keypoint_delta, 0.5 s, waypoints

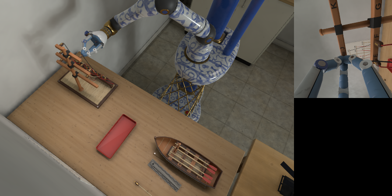R -262 806 666, -55 0 -83, 54 76 -36, 0, tips 0 -3 146, 5 5 146, -5 5 147. Base. Camera 1152, 5 88 47, 100 -6 0

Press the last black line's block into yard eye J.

R491501488471459520530542480t500532474i463476458m540474454 B500500500
